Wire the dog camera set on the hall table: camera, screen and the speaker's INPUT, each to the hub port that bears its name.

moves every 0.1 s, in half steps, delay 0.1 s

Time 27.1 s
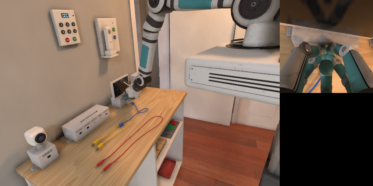C523 R464619502451569553587533537012t500486646i513496647m500506647r513483594l490497646e521482438

R512500495t500499500i504497501
R510500494i501500500
Rt500500501i499501499
R504500499i498502499
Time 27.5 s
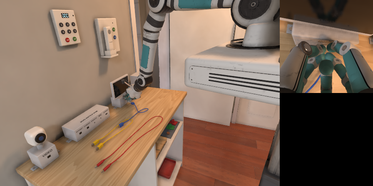C523 R465619501451568554587533537012t500485646i515494648m500506647r513483594l490497646e522482438

hold
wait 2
Rm509506502l491497501
hold
Rl491497501
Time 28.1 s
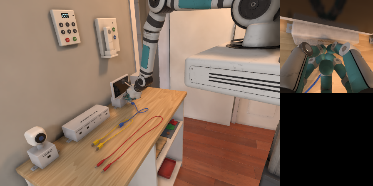C523 R466620501451569553587533537012t500486647i514495647m501506647r513483594l490497646e522482439

Rm507508501l491497501
Rm506508500l494498500
Rm506508500
Rm504506499l498499500
